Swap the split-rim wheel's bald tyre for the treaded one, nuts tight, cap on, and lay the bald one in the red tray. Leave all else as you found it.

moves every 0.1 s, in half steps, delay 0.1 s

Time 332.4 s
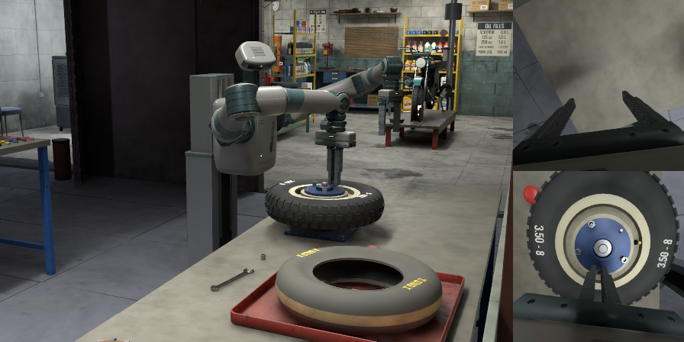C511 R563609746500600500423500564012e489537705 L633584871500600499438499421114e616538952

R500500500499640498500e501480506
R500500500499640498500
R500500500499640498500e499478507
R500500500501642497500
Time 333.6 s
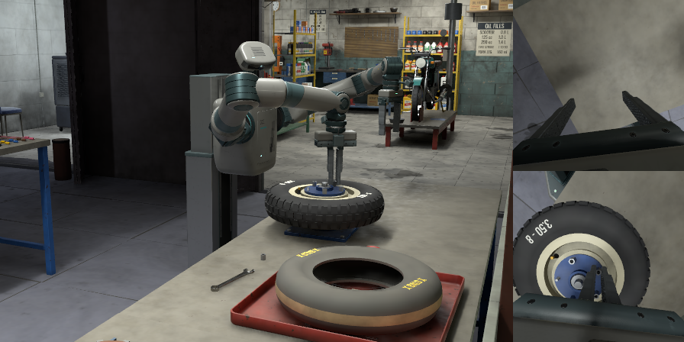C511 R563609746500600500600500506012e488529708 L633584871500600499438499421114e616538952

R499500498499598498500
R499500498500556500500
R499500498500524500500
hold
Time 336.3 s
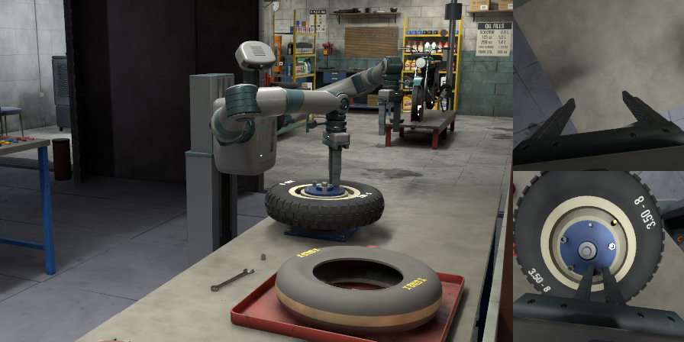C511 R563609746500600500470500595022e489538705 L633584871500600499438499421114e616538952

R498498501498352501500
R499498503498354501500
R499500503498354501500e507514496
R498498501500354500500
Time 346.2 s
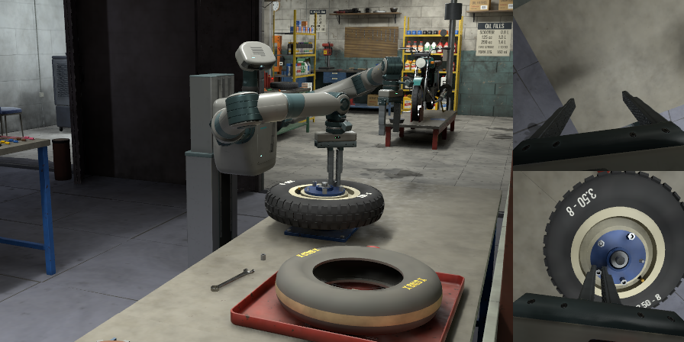C511 R563609746500600500400500494012e489542703 L633584871500600499438499421114e616538952

R498498501500648500500
R500498500500648500500
R500498500501648497500e501482506
R500498500501648497500
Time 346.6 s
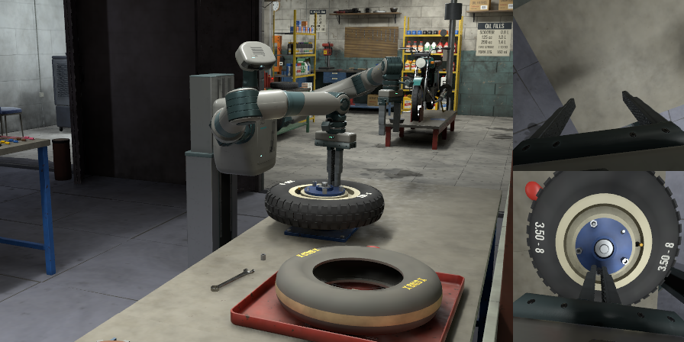C511 R563609746500600500427500568012e489540704 L633584871500600499438499421114e616538952

R500498500499648498500
R500498500499648498500e501482506
R500498500500648500500
R500498500500648500500e499476507
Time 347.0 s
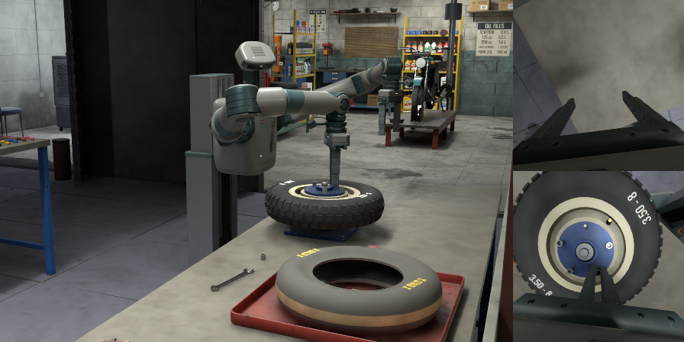C511 R563609746500600500498500600012e489537705 L633584871500600499438499421114e616538952

R500498500499648498500
R500498500499648498500
R499498498499648498500e502478508
R499498498499648498500
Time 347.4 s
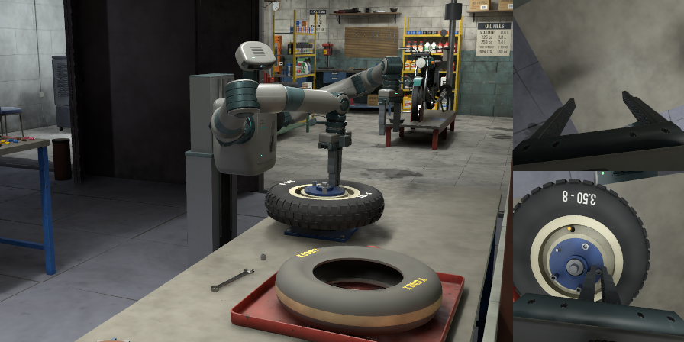C511 R563609746500600500571500570012e489534706 L633584871500600499438499421114e616538952

R499498498499648498500
R499498498499646498500e501476511
R499498498500640500500
R499498498500602500500
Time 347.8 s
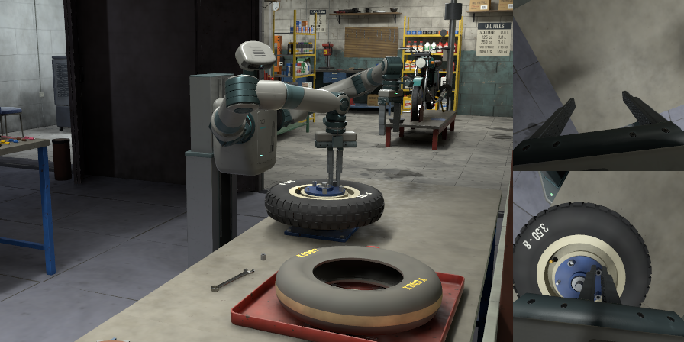C511 R563609746500600500600500498012e488531707 L633584871500600499438499421114e616538952

R499498498500560500500
hold
hold
hold
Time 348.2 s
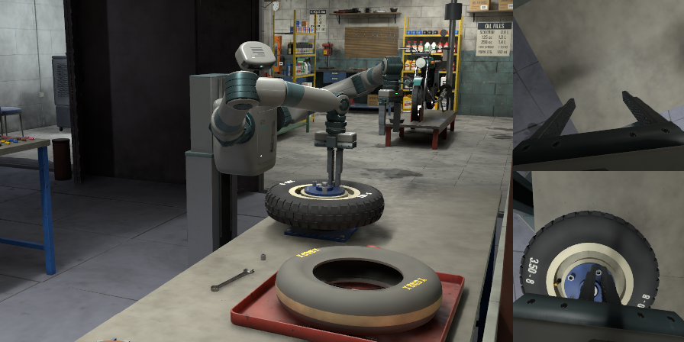C511 R563609746500600500589500455012e488528708 L633584871499600499438499421114e616538952

hold
R498498501
hold
hold
hold
R498498501500500500500
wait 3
R498498501500500500510
hold
R499498498499490498500
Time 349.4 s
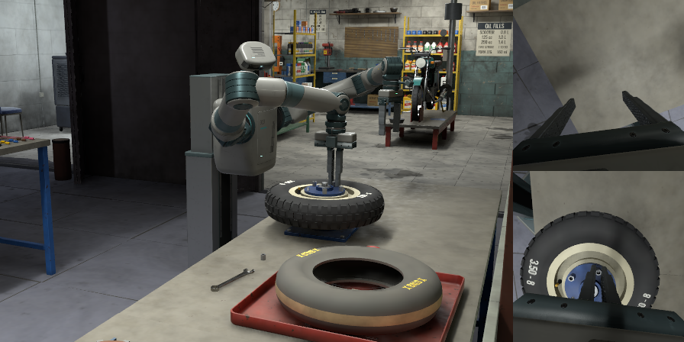C511 R563609746500600500589500454012e488528708 L633584871500600499438499421114e616538952

R499498498499454498500
R497498499500410500500
R498498501500378500500e505520493
R498498501500362500500
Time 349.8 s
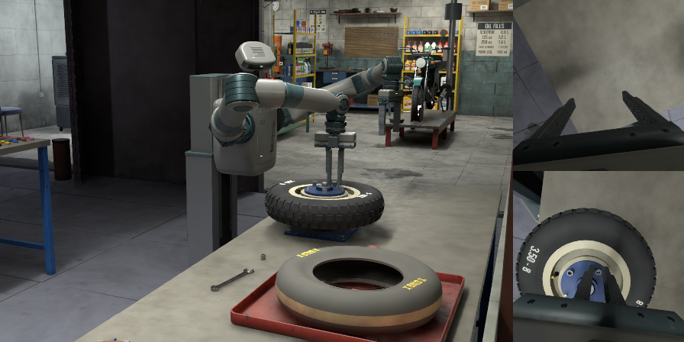C511 R563609746500600500598500480022e488530707 L633584871500600499438499421114e616538952

R498500501498356501500
R498498501497354499500e506520495
R498500501500352500500
R498498501500352500500
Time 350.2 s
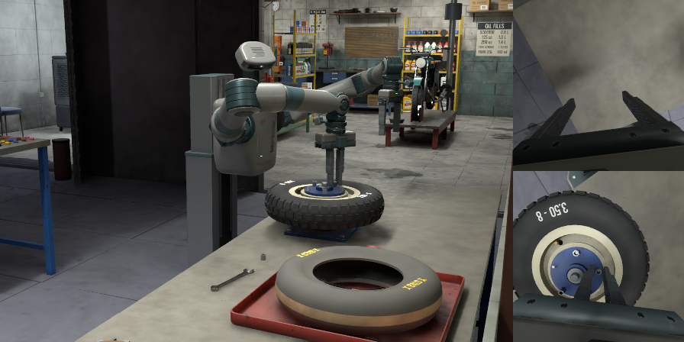C511 R563609746500600500584500555022e488533706 L633584871500600499438499421114e616538952

R498498501500352500500e506518495
R498498501500354500500
R498498501500354500500
R498498501500354500500e504516495
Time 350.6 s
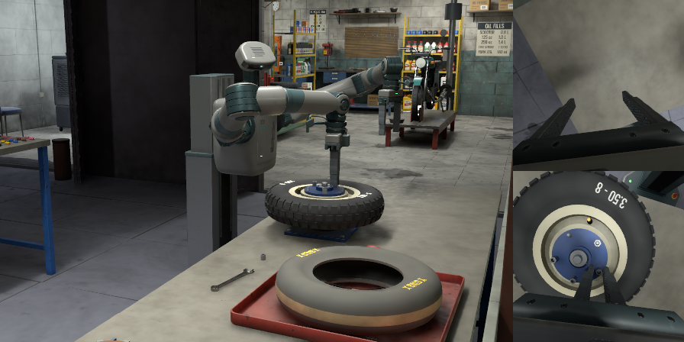C511 R563609746500600500528500596022e489536705 L633584871500600499438499421114e616538952

R499498503499352498500
R498498501499352498500
R498498501498352501500e507516496
R498498501498354501500
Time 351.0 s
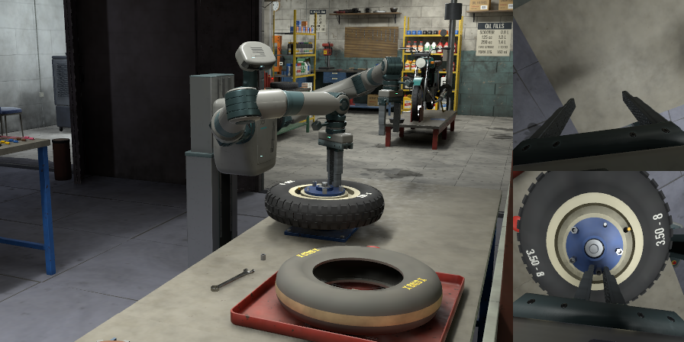C511 R563609746501600500442501582022e489539704 L633584871499600499438499421114e616538952

R499500503498354501500
R499498503500354500500e505512497
R498498501500352500500
R498498501500352500500
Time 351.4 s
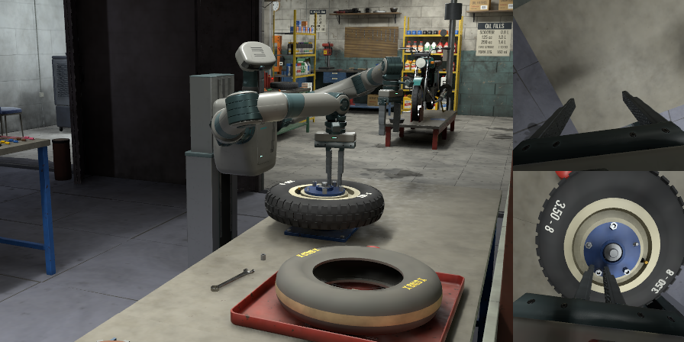C511 R563610746500600500403501526022e489542704 L633584871499600499438499421114e616538952

R498498501498352501500e508512498
R498500501498354501500
R498498501498354501500
R498498501500354500500e505516497
